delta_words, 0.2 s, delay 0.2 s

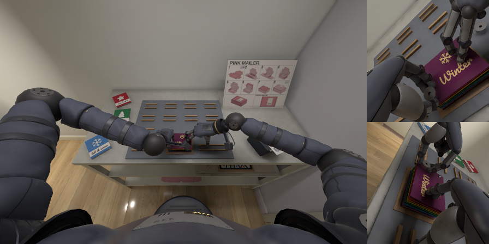R 70 555 306, -15 99 3, -97 -15 17, 96, tips 16 -9 124, 24 102 126, 6 102 125, -10 40 66, -21 39 59. L -67 547 287, 0 100 0, -10 0 -99, 16, tips 16 -32 124, 24 -63 125, 6 -63 125, -10 -43 56, -22 -42 51. Base. Head 0 52. Camera 616, 0 79 62, 100 0 0

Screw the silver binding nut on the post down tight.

R right 1 down 3 tipright 1 close 2t500500500i500500500m499497501r500500500l500500500 L right 1 away 1 tipaway 0 close 15t497470487i497516494m500513494r500500500l500500500 E500499
